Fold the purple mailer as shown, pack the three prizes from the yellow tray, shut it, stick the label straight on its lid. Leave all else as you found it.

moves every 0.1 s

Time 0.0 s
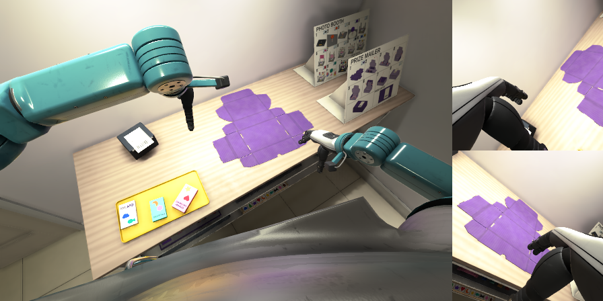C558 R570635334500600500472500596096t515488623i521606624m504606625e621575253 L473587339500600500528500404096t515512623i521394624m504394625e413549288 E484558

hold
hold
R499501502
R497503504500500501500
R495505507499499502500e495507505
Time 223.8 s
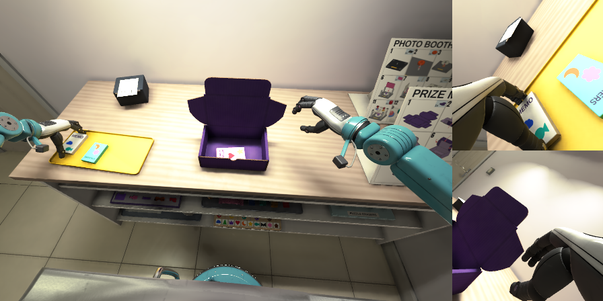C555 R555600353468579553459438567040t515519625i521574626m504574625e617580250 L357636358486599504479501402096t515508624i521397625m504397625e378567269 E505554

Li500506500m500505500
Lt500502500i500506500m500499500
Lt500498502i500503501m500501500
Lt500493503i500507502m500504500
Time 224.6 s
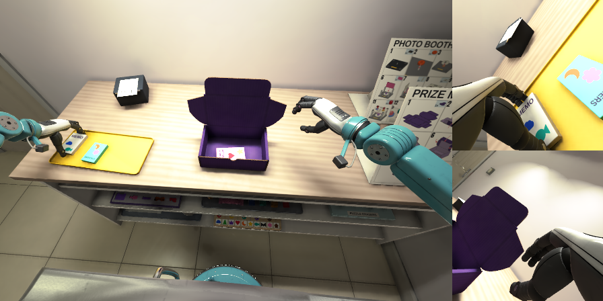C555 R555600353468579553459438567040t515519625i521574626m504574625e617580250 L357636358486599504479501402088t515504625i521402625m504402625e378567269 E505554

hold
hold
hold
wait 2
L499486499
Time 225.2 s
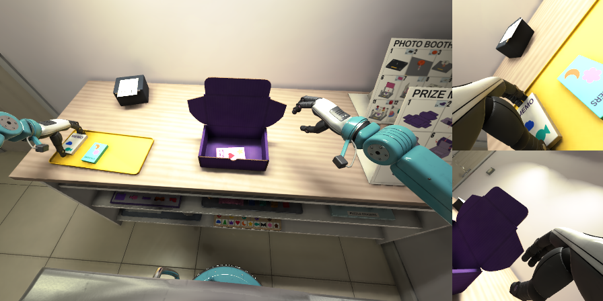C555 R555600353468579553459438567040t515519625i521574626m504574625e617580250 L357636358486599503479500402087t515505625i521403626m504403626e378567269 E505554

L500471499499501500500
L506461499500502500500
L516461498500504500500
L529464496500507500500
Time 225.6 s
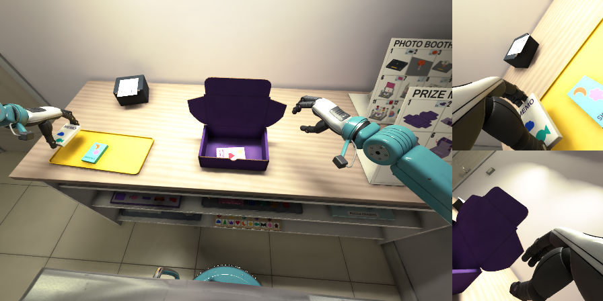C555 R555600353468579553459438567040t515519625i521574626m504574625e617580250 L361620357486599504475500403087t515505625i521404626m504403626e373560265 E505554

L541468494500510500500
L546478494499511500500
L547487495500512499500
L549493496500512499500
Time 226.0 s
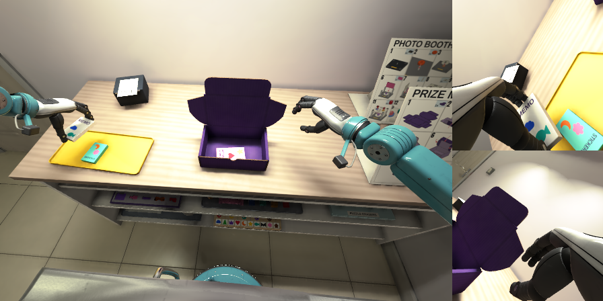C555 R555600353468579553459438567040t515519625i521574626m504574625e617580250 L381611355486599506459500409087t515505625i521404626m504403626e370555261 E505554

L550495496500513499500
L553496496500514499500
L555497496500514500500e505505509
L557497497500515500500
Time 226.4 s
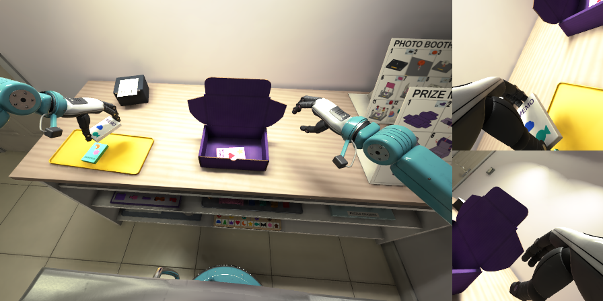C555 R555600353468579553459438567040t515519625i521574626m504574625e617580250 L401610354488599508444500417087t515505625i521404626m504403626e371557263 E505554

L557497496499515500500
L557499496499515499500
L556499496500516499500
L555499496500516499500
